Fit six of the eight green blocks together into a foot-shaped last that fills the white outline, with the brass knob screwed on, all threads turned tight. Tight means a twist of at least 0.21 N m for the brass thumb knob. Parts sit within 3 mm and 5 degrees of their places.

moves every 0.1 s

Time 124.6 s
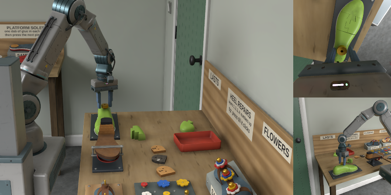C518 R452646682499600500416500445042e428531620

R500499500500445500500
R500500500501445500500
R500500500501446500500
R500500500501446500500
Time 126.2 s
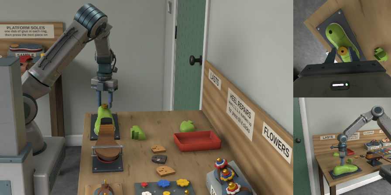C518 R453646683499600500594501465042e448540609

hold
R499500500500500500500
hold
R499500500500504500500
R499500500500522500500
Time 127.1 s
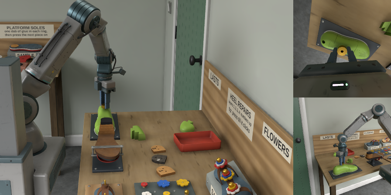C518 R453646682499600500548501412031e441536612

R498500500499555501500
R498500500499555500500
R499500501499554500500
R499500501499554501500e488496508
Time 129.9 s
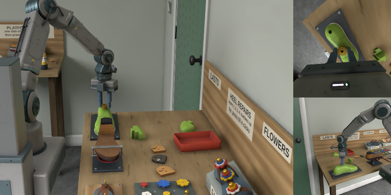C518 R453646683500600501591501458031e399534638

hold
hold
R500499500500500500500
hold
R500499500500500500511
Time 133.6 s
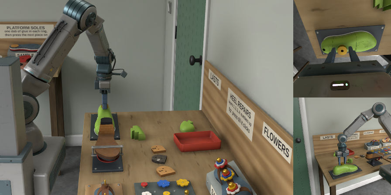C518 R453646682499600500522500402042e439534614

R500500501501446500500
R500500500501446500500
R500500500501446499500
R500500500501449499500
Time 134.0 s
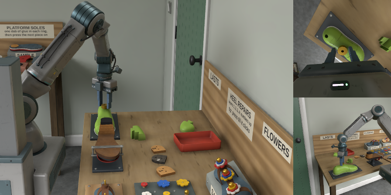C518 R453646683500600501585501448042e446538610

R499499500500468500500
hold
R500500500500499500500
hold
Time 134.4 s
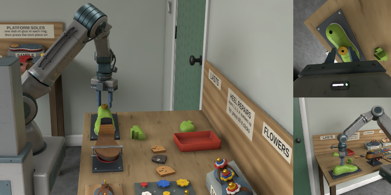C518 R452646683499600500594501465042e448540609

hold
hold
R500500500500500500477
hold
hold
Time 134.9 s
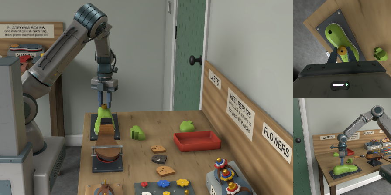C518 R453646682500600500594500465030e448540609

hold
R499500500500512500500
R499500500500534501500
R499500500499550501500
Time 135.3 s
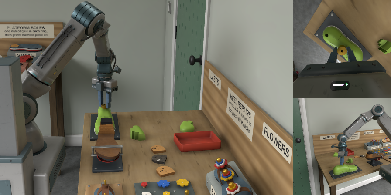C518 R453646682500600501577501437030e446538610

R498500500499555501500
R498500500499556501500
R498500500499556501500
R498500500499556501500
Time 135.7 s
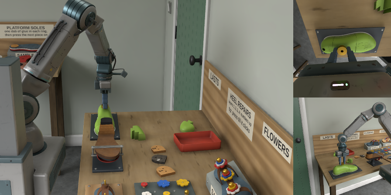C518 R453646682499600501506501400030e438534614

R499500500499556501500e486495508
R499500501499556501500
R499500501499556500500
R499500501499556500500
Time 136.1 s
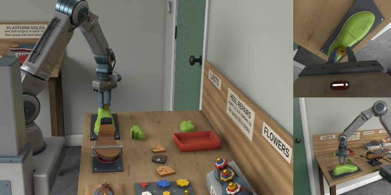C518 R453646682500600501430500428030e431532618

R499500501499556501500
R499500501499556501500
R499500501499556501500
R499500501500556501500
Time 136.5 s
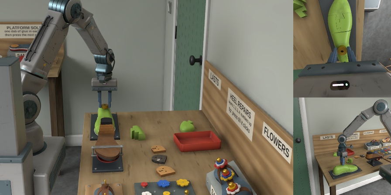C518 R453646682500600500400500504030e425531622

R499500501500556501500
R499500501500555501500e490500507
R499500501500555501500
R499500501500556501500
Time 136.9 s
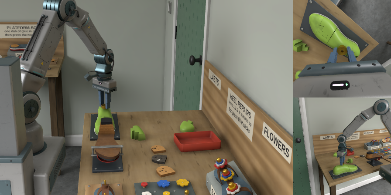C518 R453646682500600501435500576030e419530625

R499500501500556501500
R500500500500556501500
R500500500500556501500
R500500500500556501500
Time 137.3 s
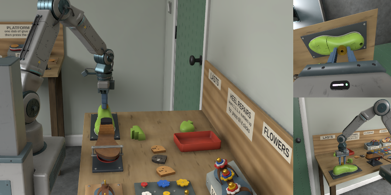C518 R452646682500600501512499599030e413530629

R500500500500556500500
R500500500499556500500e489502507
R500500500499556500500
R500500500500555500500
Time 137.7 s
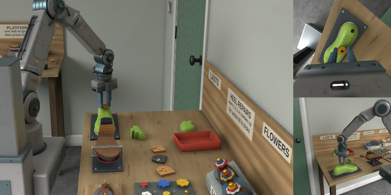C518 R453646683500600501582500558030e408531632

R500500500500555500500
R500500500500556500500
R500499499500556500500
R500499499500544500500
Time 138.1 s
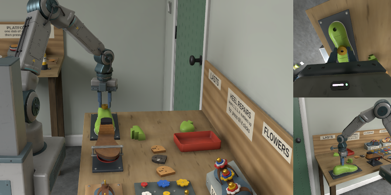C518 R453646683500600501598500482030e401533636

R500499499499522500500
hold
R500499500500502500500
hold
R500499500500505500500
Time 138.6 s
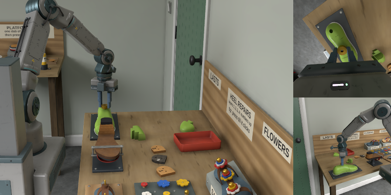C518 R453646683500600500596500472030e400534638

R500499500500511500500
R500499500500512500500
R500499500500508500500
hold
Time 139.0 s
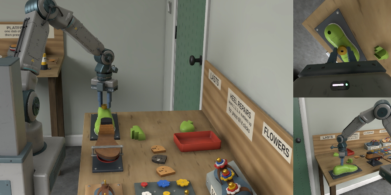C518 R453646683499600500592501461031e399534638

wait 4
R500499499
hold
hold
R500499499500501500510
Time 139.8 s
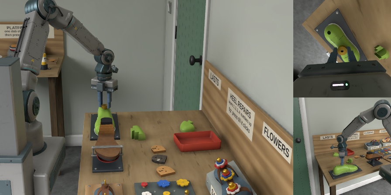C518 R453646683500600500592501460031e399534638

hold
hold
hold
R500495501
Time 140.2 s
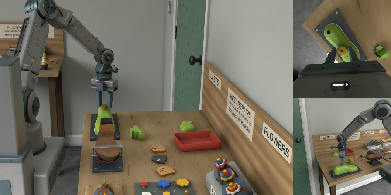C518 R453646682499600500592501460041e399534638

R500485500
R498474498500500500515
R496465494
R493461489
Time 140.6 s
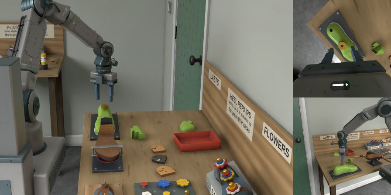C518 R452636681499600500592501460056e397530633

R490462483
R489468482
R490476484
R494485490
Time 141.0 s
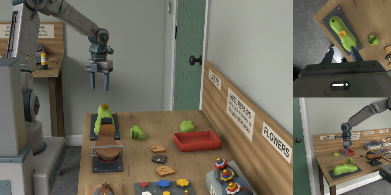C518 R447622674500600501591501460056e393522620

R496493495500500500500
R499497499
hold
hold
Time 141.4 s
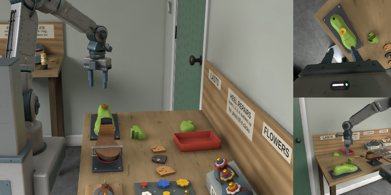C518 R446620673499600501591501460056e392521617

hold
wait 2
R500501500
hold
hold
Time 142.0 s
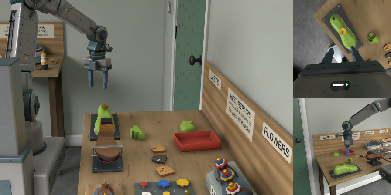C518 R447620673499600500592501460056e392521617

hold
hold
hold
hold
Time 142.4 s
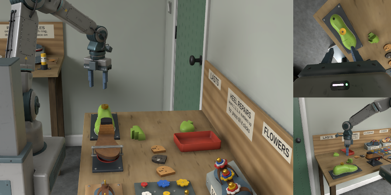C518 R447620673499600500591501460056e392521617

hold
hold
hold
hold
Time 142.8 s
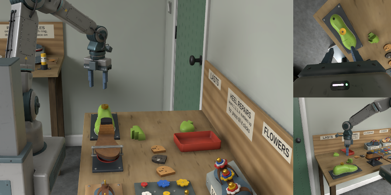C518 R447620673499600500592501460056e392521617

done
